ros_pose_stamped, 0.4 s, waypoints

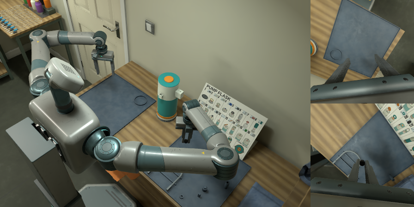R 501 -305 213, -1 0 -100, 63 -78 0, 19. L 522 385 257, 0 0 -100, -57 82 -1, 90. Base. Camera -221 -744 1393, 50 46 -73, 69 -72 1
right_pose: {position: {x: 0.5010, y: -0.3052, z: 0.2134}, orientation: {x: 0.942, y: 0.335, z: -0.005, w: 0.000}}
right_gripper: {position: 0.0188}
left_pose: {position: {x: 0.5217, y: 0.3845, z: 0.2568}, orientation: {x: -0.300, y: 0.954, z: -0.002, w: 0.002}}
left_gripper: {position: 0.0900}
base: {forward: 0.0000, left: 0.0000, turn_left: 0.000}

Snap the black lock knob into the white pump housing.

right_pose: {position: {x: 0.6058, y: -0.1940, z: 0.2916}, orientation: {x: 0.837, y: 0.547, z: 0.000, w: 0.000}}
right_gripper: {position: 0.0003}
left_pose: {position: {x: 0.5218, y: 0.3850, z: 0.2564}, orientation: {x: -0.300, y: 0.954, z: -0.003, w: 0.001}}
base: {forward: -0.0001, left: 0.0000, turn_left: 0.000}
